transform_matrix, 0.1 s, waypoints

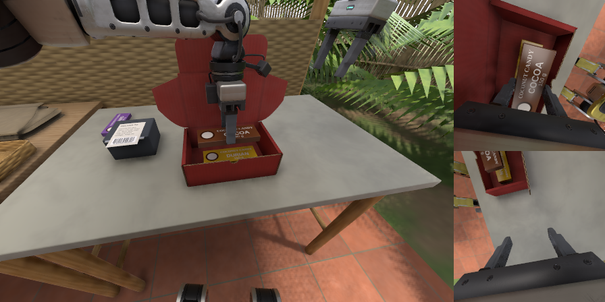R 562 -233 1012, -4 16 -99, 97 22 0, 73. L 435 16 895, -9 -2 -100, -97 -24 9, 55. Base. Head 3 41. Camera 124 4 1105, 75 4 -66, 5 -100 0
right matrix: -0.220 0.975 -0.040 0.562 0.961 0.224 0.163 -0.233 0.168 -0.002 -0.986 1.012; gripper: 0.073
left matrix: 0.236 -0.968 -0.089 0.435 -0.972 -0.235 -0.018 0.016 -0.003 0.091 -0.996 0.895; gripper: 0.055
base: 0.000 0.000 0.000
head: 0.048 0.720

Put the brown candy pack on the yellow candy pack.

right matrix: -0.221 0.975 -0.034 0.562 0.960 0.224 0.170 -0.232 0.174 0.005 -0.985 1.012
left matrix: 0.233 -0.968 -0.089 0.437 -0.972 -0.232 -0.024 0.010 0.002 0.092 -0.996 0.893; gripper: 0.045
head: 0.042 0.719
